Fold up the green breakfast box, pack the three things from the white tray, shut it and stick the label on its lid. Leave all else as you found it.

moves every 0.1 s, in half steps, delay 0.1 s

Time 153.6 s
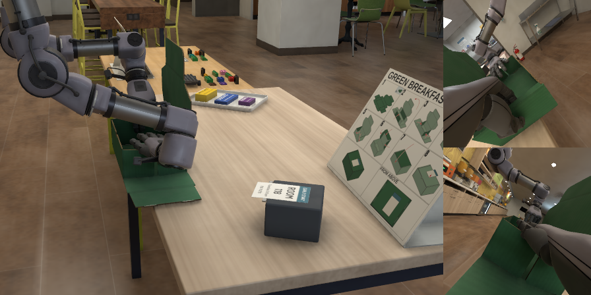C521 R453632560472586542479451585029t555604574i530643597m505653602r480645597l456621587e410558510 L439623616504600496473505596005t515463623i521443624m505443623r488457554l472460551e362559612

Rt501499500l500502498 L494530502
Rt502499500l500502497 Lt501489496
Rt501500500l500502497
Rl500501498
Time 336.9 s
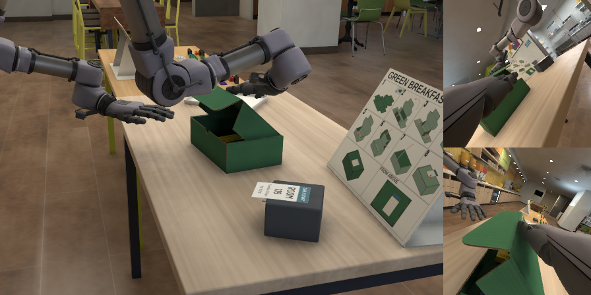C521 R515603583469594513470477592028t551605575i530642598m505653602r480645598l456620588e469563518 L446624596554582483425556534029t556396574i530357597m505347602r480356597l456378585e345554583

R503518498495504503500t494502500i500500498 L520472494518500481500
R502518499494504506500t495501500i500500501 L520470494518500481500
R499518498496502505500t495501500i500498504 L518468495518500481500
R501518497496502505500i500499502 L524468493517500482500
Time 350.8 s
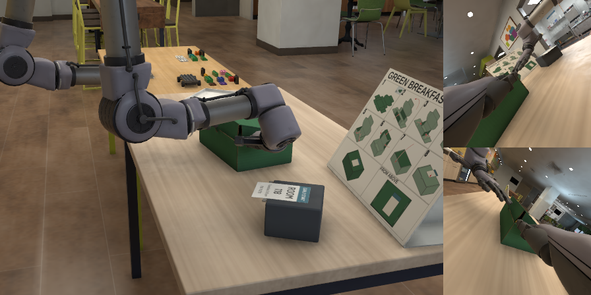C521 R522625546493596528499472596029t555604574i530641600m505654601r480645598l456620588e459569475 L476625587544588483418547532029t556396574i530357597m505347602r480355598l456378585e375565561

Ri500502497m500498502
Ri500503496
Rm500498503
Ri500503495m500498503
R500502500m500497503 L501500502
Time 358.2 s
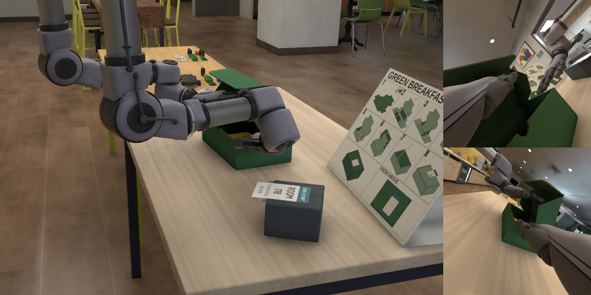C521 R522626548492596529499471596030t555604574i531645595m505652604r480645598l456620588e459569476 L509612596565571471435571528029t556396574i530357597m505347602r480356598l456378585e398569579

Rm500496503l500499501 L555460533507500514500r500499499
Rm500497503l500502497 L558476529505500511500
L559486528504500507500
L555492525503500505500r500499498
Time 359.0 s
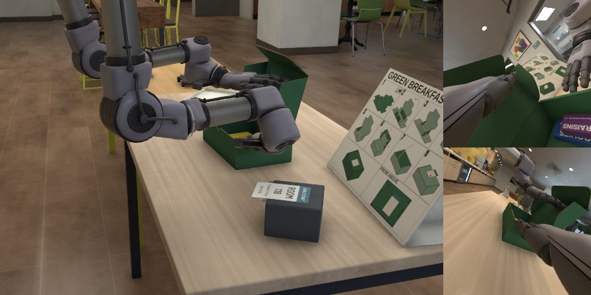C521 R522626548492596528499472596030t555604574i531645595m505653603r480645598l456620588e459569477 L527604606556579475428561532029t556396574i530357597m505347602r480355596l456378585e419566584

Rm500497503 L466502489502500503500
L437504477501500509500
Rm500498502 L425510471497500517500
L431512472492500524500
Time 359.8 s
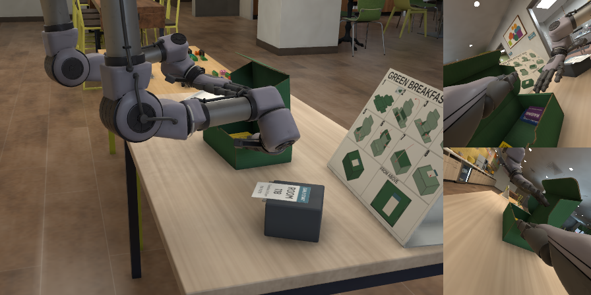C521 R522626548492596528499472596030t555604574i531645595m505653602r480645598l456620588e459569477 L503607597533589468414542528029t556396574i530357597m505347602r480355597l456378585e404569574

L446496488486502533500
L446498488486502533500
L448496487486500533500
L452496489487500531500
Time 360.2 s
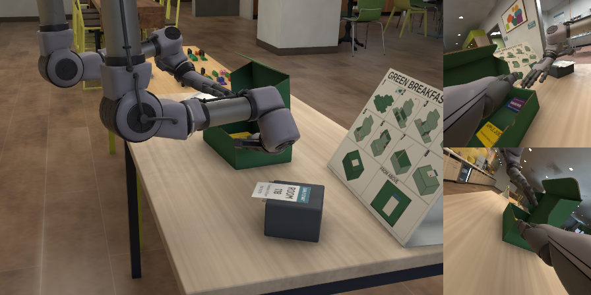C521 R522626548492596528499472596030t555604574i531645595m505653602r480645598l456620588e459569477 L490606594510590459406522525029t556396574i530357597m505347602r480355597l456378585e401569573

Rm500498503l500499501 L469498494492500520500
Rl500502497 L489500498
hold
Rm500497503
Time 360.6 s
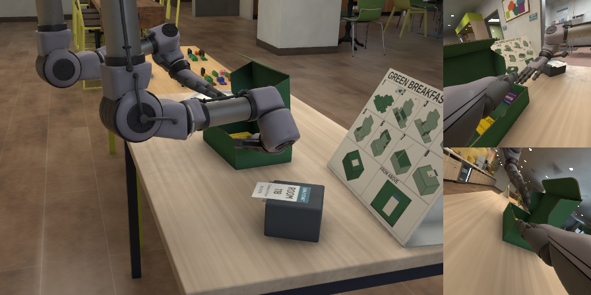C521 R522627548492596528499472596031t555604574i531645595m505653602r480645598l456619589e459569477 L484606592500589454404512524029t556396574i530357597m505347602r480355597l456378585e399569573

R500498500
R497476495
R493450490m500499501
R492438488m500502498
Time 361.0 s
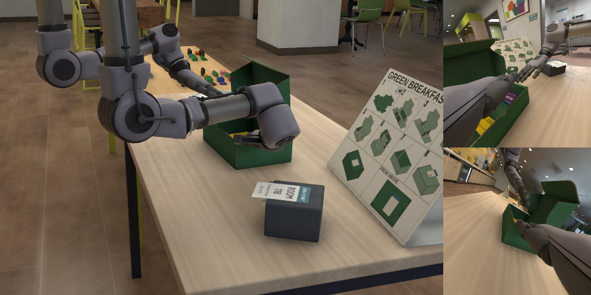C521 R521623547492596527499472596029t555604574i531645595m505651605r480645598l456620588e458569476 L484606592500589454404512524029t556396574i530357597m505347602r480355597l456378585e399569573

R493442490m500502497
R496466493m500502498
hold
hold
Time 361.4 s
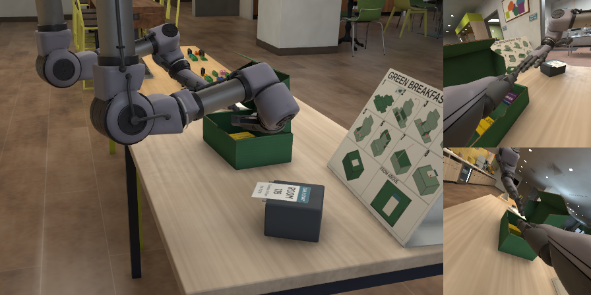C521 R520613545492596527499473596031t555604574i531645595m505654602r480645598l456620588e455568473 L484606592500589454404512524029t556396574i530357597m505347602r480355597l456378585e399569573

hold
hold
Lt510508504i499504505m500502502r500502502
Lt523532521i498515515m500513511r502521515l502508508
Lt514562538i497524520m500527518r507572519l509539519
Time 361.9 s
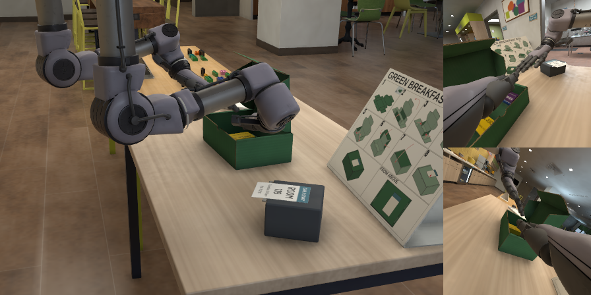C521 R520613545492596527499473596031t555604574i531645595m505654602r480645598l456620588e455568473 L484606592500589454404512524032t562401577i530359600m505348604r480357600l456378585e399569573

Lt479584545i497530521m500539519r508597484l516574502
Lt441584529r506574454l514571468
Lt450555511i499513506m500519504r502530452l508541460
Rl500499501 Lt468528498
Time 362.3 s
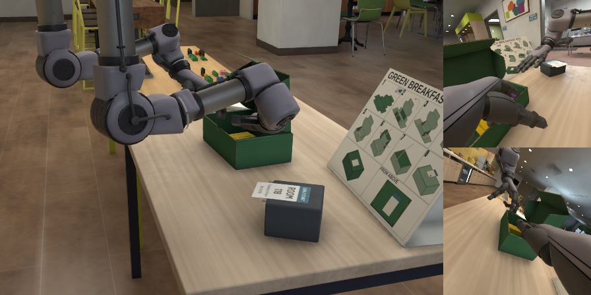C521 R520613545492596527499473596031t555604574i531645595m505654602r480645598l456620588e456568473 L484606592500589454404512524090t536495626i526391623m505388625r489459580l473459577e399569573

Rl500502497 Lt487510497m500503500
Ll500500495
R500498500
L498500504 B500499499
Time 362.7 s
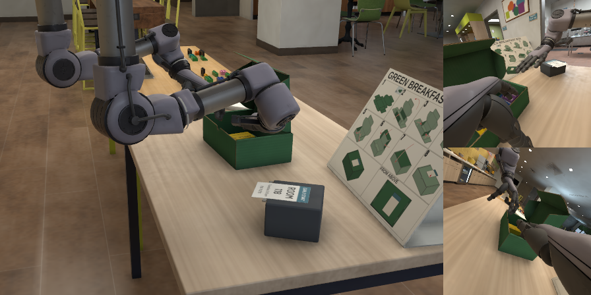C521 R520613545492596527499473596031t555604574i531645595m505654602r480645598l456620589e456568473 L484606592500589454404512524096t515512623i526394624m505393625r489460567l473463562e399569573

L495500511 B499498497
L493500514500498500500 B499496496
L489502517 B499494494
L487500521500496500500 B498492492
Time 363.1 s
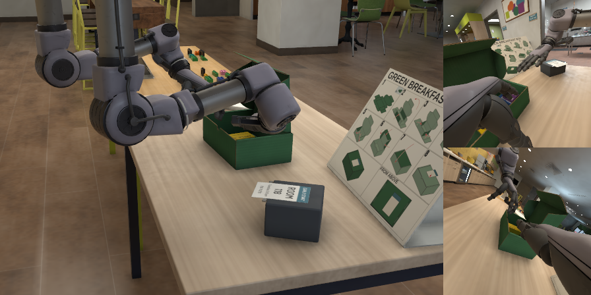C521 R521613543492596527500473596031t555604574i531645595m505654602r480645598l456620588e455568471 L484606593500589454404512524096t515512623i526394624m505393625r489460567l473463560e398569574

L485500524 B498491491
L480500528500496500500 B498489490
L480500535500494500500 B497488488
L478500536500494500500 B497487487
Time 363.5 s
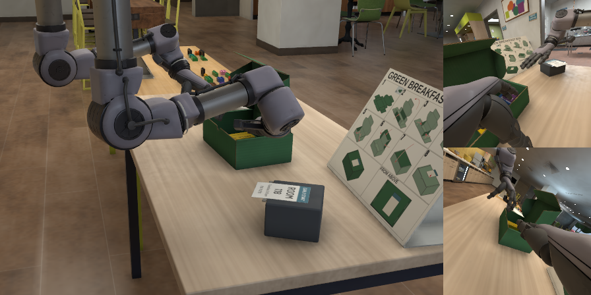C521 R523613536493596527502473596031t555604574i531645595m505654602r480645598l456620588e455568467 L484606593500589454404512524096t515512623i526394624m505393625r489460567l473463560e396569577

L475500538500494500500 B497487486
L475500541500494500500 B497486485
L474500544500494500500 B496485485
L471500543500494500500 B496484484
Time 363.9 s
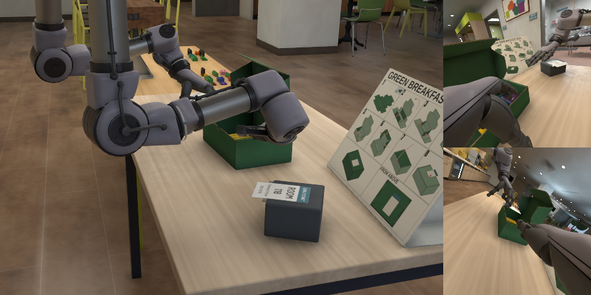C521 R525613525494596528507473596031t555604574i531645595m505654602r480645598l456620588e455568459 L484606593499589454404512524096t515512623i526394624m505393625r489460567l473463560e392567582

L471502543500494500500 B496484484
L472500545500492500500 B497484484
L474500544500492500500 B497485485
L474500544500494500500 B496485485
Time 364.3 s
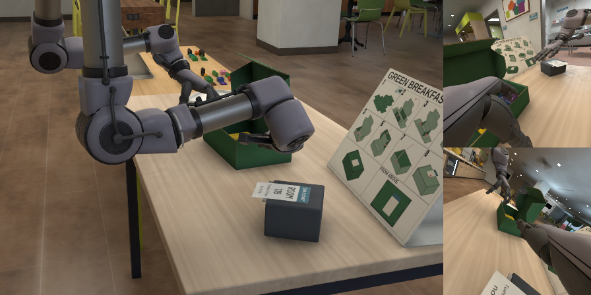C521 R527613513496596528511473596031t555604574i531645595m505654602r480645598l456620588e454568451 L484606593500589454404512524096t515512623i526394624m505393625r489460567l473463560e389562588

L473500539500494500500 B496486485
Rl500499501 L473500539500494500500 B497486486
Rl500502497 L477502537500496500500 B497487487
L482500534500496500500 B497488488
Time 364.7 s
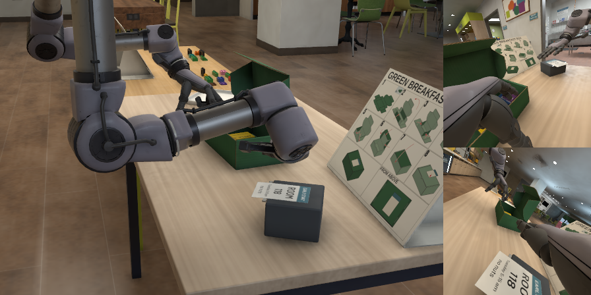C521 R529613502497596528516473595031t555604574i531645595m505654602r480645598l456619589e453568443 L484606593499589454404512524096t515512623i526394624m505393625r489460567l473463560e387555593

L479500531500496500500 B498489489
L483500526500496500500 B498491491
L488500522500496500500 B498493492
L489500519 B499494494
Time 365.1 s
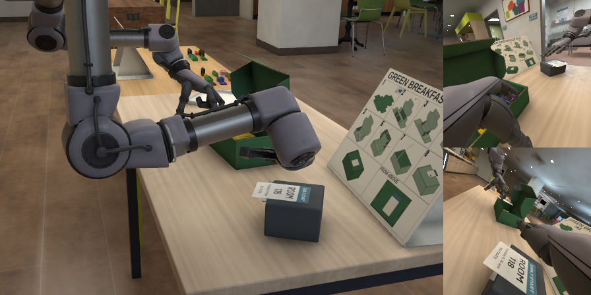C521 R530613494498596528519473594031t555604574i531645595m505654602r480645598l456620588e452568437 L484606593499589454404512524096t515512623i526394624m505393625r489460567l473463560e387549597

L490500514500498500500 B499495496
L496500508 B499497497
L498500504
hold
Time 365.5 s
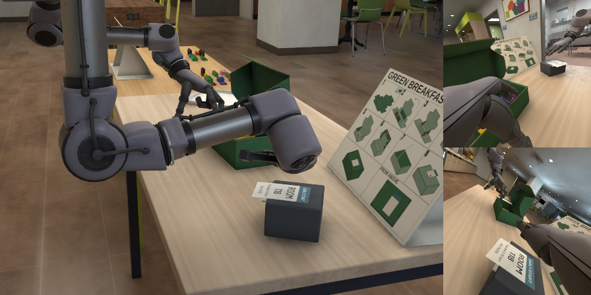C521 R530613491498596528520473594031t555604574i531645595m505654602r480645598l456620588e451568434 L484606592499589454404512524096t515512623i526394624m505393625r489460567l473463560e387546598

hold
hold
L499500498
hold
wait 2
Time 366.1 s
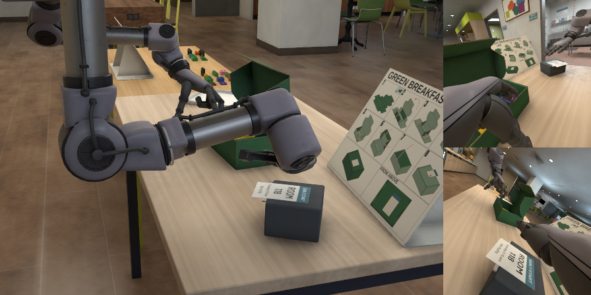C521 R530613491498596528520473594031t555604574i531645595m505654602r480645598l456619589e451568435 L484606593499589454404512524096t515512623i526394624m505393625r489460567l473463560e387546598

hold
hold
Rl500499501
Rl500502497
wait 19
Rl500499501
Rl500502497
hold
hold
L504500499500498500500t500496502i500502501m500501501
L527500494508486502500t500493501i499508501m500505500
L551500490516474502500t500493501i499509501m500508500
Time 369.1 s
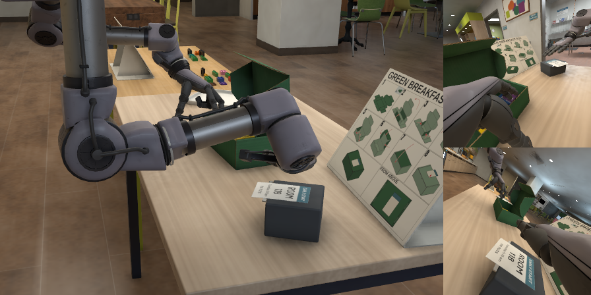C521 R530613491498596528520473594031t555604574i531645595m505654602r480645598l456620588e451568434 L484606593500589454403512523096t515511623i526395624m505394625r489460567l473463560e387547598

L563500487518470502500t500495500m500510500
L565500490519468504500t500495500i500505500m500505500
L568500491519466504500t500495500m500505500
L567500489518466502500t500495501r500500499l500500499
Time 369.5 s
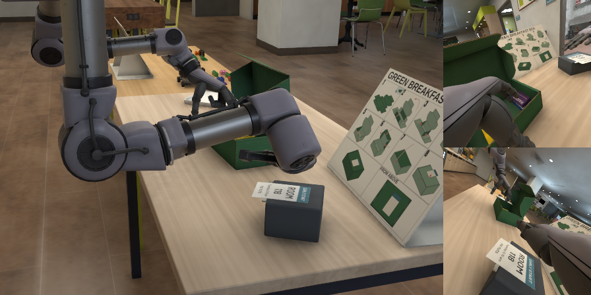C521 R530613491498596528520473594031t555604574i531645595m505654602r480645598l456620588e451568435 L497606591506594466400508504083t515503624i525405625m505404625r489460567l473463560e394559582

L566500487518468502500t500485501i499508501m500508500r500500497l500500498
L566502487519468504500t500499500i500501500m500501500r500500499l500499500
L571510484518468509500t500504499r500500501
L572520481514472514500t500507499m500498500l500500501
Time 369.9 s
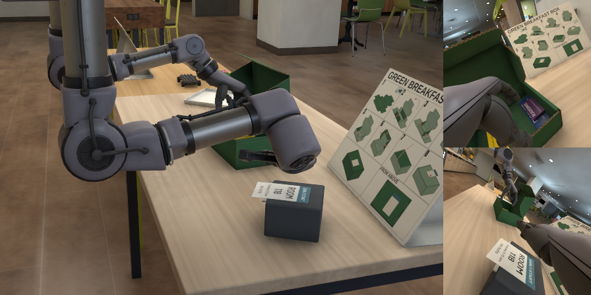C521 R530613491498596528520473594031t555604574i531645595m505654602r480645598l456620588e451568435 L512607589511598481402507480067t515492625i524411626m505409625r489460565l473463559e410568559

L558534483509484511500
L538548489505494504500
L519556497
L509550499
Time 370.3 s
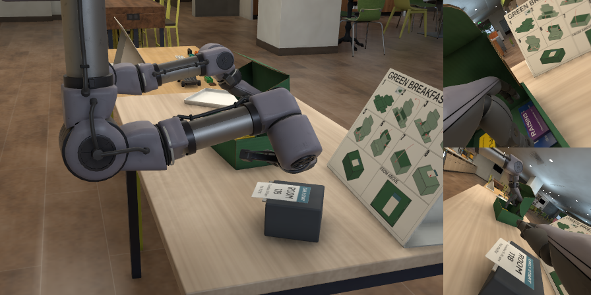C521 R530613491499596528520473594031t555604574i531645595m505654602r480645598l456620588e451568435 L524614586506599489406502467076t515499624i525408625m505407625r489460566l473462560e427568546

L503530501
L500510500
Rl500499501
Rl500502497
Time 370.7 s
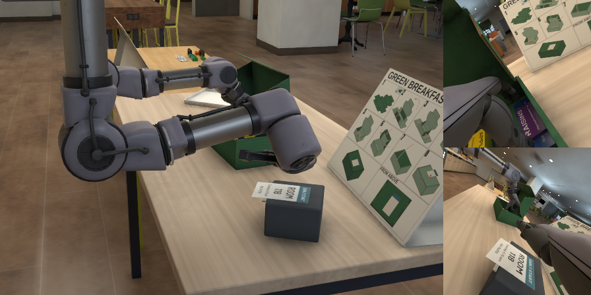C521 R530613491498596528520473594031t555604574i531645595m505654602r480645598l456620588e451568434 L525621586506599489406502467076t515499624i525408625m505407625r489460566l473463560e428568547

hold
L499508498
L499518498
L497524499
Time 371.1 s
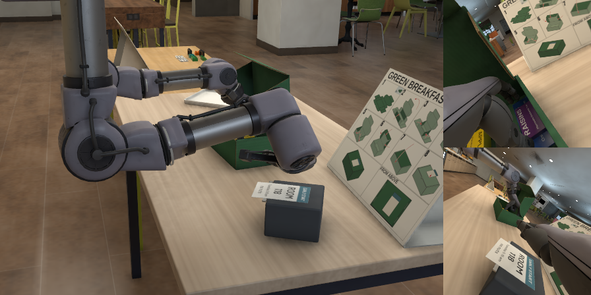C521 R530613491498596528520473594031t555604574i531645595m505654602r480645598l456620588e451568434 L525622586506599489406502467076t515499624i525408625m505407625r489460566l473463560e428568546

L498522501
L500512500
hold
hold
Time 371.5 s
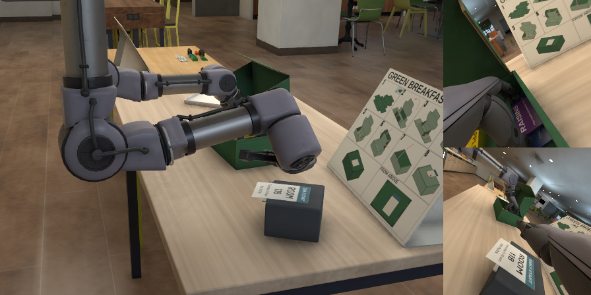C521 R530613491498596528520473594031t555604574i531645595m505654602r480645598l456620588e451568434 L525626586506599489406502467076t515499624i525408625m505407625r489460566l473463560e428568547

hold
L500502500
L500506500
L500508500
L500508500
L500508500
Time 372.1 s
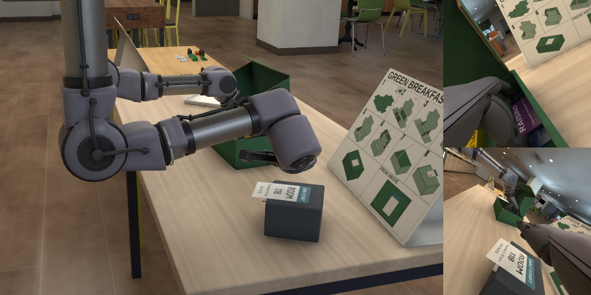C521 R530613491498596528520473594031t555604574i531645595m505654602r480645598l456620588e451568434 L525627586506599489406502467076t515499624i525408625m505407625r489460566l473463560e428568547

L500508500
L500500500
L497498499
Lm500499500
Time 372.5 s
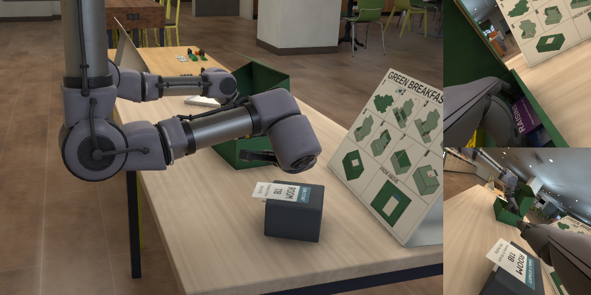C521 R530613491498596528520473594031t555604574i531645595m505654602r480645598l456620588e451568434 L525628586506599489406502467076t515499624i525408625m505408625r489460566l473463560e428568547

Rl500499501 L500500500
Rl500502497
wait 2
L500502500
L500504500
L498506501
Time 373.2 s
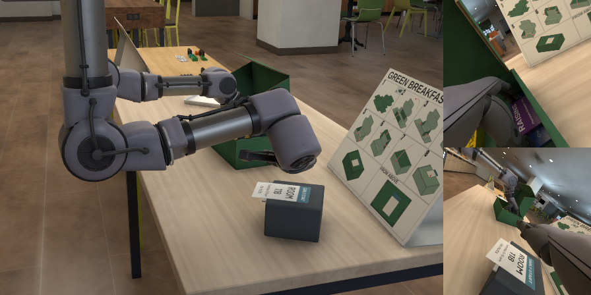C521 R530613491498596528520473594031t555604574i531645595m505654602r480645598l456620588e451568434 L525628586506599489406502467077t515499624i525408625m505407625r489460566l473463560e428568547

L496504505m500500501
L493504512
L492504517t499500500
L490504521
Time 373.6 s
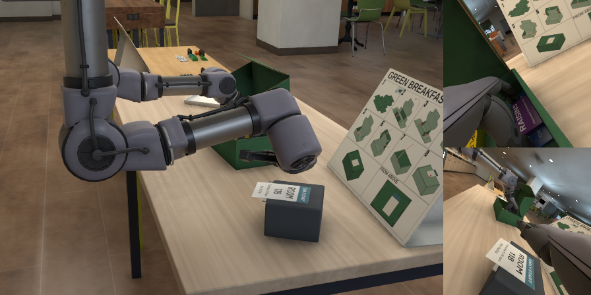C521 R530613491498596528520473594031t555604574i531645595m505654602r480645598l456620588e451568434 L525628587506599489406502467077t516499624i525408625m505407625r489460566l473463560e428568548

L488504522
L487502521
L488502522
L492502520
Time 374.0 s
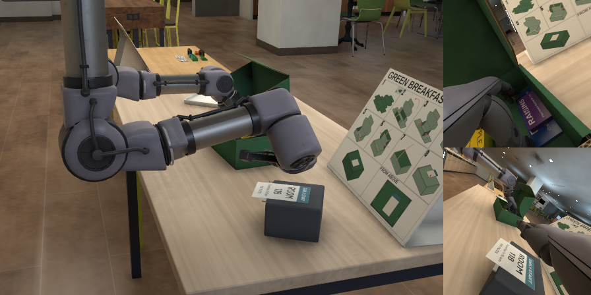C521 R530613491498596528520473594031t555604574i531645595m505654602r480645598l456620588e451568434 L523628591506599489406502467077t515499624i525408625m505407626r489460566l473463560e426568552

L495500518
L497500509
hold
hold
